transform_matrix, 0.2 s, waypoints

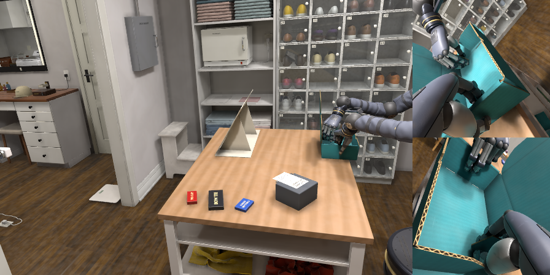R 599 -105 858, 16 8 -98, 39 91 14, 0, tips 13 40 123, 20 52 126, 5 53 124, -13 53 121, -27 53 109. L 567 106 882, 24 -4 -97, 0 100 -4, 16, tips 15 -34 123, 24 -66 125, 6 -65 125, -10 -41 61, -21 -40 55. Base. Camera 725 1599 1523, 31 -88 -36, -95 -31 -7
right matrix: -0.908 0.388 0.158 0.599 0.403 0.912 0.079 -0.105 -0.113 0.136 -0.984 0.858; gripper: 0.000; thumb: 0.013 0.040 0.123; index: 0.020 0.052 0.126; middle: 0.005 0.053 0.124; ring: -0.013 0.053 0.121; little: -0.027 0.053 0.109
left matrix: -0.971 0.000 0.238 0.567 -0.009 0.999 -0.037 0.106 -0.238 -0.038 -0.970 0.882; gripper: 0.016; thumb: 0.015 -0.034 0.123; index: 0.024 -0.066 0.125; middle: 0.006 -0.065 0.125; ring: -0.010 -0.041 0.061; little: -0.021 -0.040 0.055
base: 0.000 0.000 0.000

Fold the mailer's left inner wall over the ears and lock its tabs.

right matrix: -0.909 0.399 0.123 0.599 0.409 0.909 0.077 -0.108 -0.081 0.120 -0.989 0.834; thumb: 0.019 0.066 0.111; index: 0.020 0.036 0.118; middle: 0.005 0.046 0.121; ring: -0.012 0.051 0.120; little: -0.028 0.051 0.108
left matrix: -0.973 -0.001 0.232 0.571 -0.043 0.983 -0.177 0.108 -0.228 -0.182 -0.957 0.879; gripper: 0.000; thumb: 0.018 -0.057 0.113; index: 0.022 -0.051 0.120; middle: 0.005 -0.050 0.118; ring: -0.010 -0.041 0.058; little: -0.021 -0.040 0.053
